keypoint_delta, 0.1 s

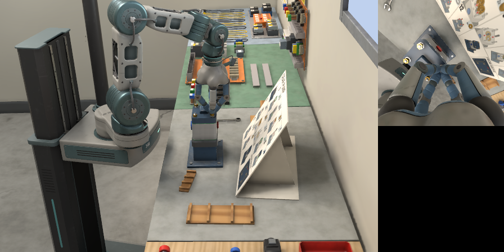R 40 709 1568, -5 100 7, -1 7 -100, 5, tips 0 -13 158, 12 0 158, 0 11 157, -12 0 157. Base. Camera 1713, -2 44 90, 100 5 0

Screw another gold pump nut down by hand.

R500500500489501493510501507t500501499i499500499m500500500r499500500
